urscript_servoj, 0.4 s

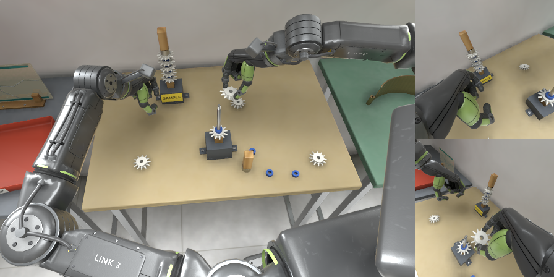R joints 107 19 -86 94 -97 63 -112, 488 89 244, -12 32 -94, 94 34 0, 17, tips 15 24 125, 15 68 126, 7 43 73, -10 41 65, -22 39 59. L joints 96 64 -84 90 102 -61 18, 545 279 184, -9 -33 -94, -97 25 0, 18, tips 17 -24 107, 17 -70 108, 6 -43 74, -10 -40 66, -21 -39 59. Torso joints 326. Base. Camera -2 261 767, 56 -12 -82, -24 -97 -2
servoj([1.8740, 0.3273, -1.5051, 1.6467, -1.6859, 1.1051, -1.9517]) # right
rq_move(210) # right
set_thumb([0.015, 0.024, 0.125]) # right
set_index([0.015, 0.068, 0.126]) # right
set_middle([0.007, 0.043, 0.073]) # right
set_ring([-0.010, 0.041, 0.065]) # right
set_little([-0.022, 0.039, 0.059]) # right
servoj([1.6798, 1.1099, -1.4630, 1.5744, 1.7780, -1.0687, 0.3102]) # left
rq_move(208) # left
set_thumb([0.017, -0.024, 0.107]) # left
set_index([0.017, -0.070, 0.108]) # left
set_middle([0.006, -0.043, 0.074]) # left
set_ring([-0.010, -0.040, 0.066]) # left
set_little([-0.021, -0.039, 0.059]) # left
set_torso([0.326])
set_base([0.000, 0.000, 0.0000])

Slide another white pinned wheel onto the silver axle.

servoj([1.8762, 0.2402, -1.5071, 1.6169, -1.6938, 1.1097, -1.9282]) # right
rq_move(214) # right
set_thumb([0.015, 0.026, 0.124]) # right
set_index([0.016, 0.066, 0.125]) # right
set_middle([0.006, 0.044, 0.073]) # right
set_little([-0.021, 0.039, 0.059]) # right
rq_move(207) # left
set_thumb([0.016, -0.024, 0.107]) # left
set_index([0.016, -0.070, 0.108]) # left
set_base([0.000, 0.000, 0.0001])
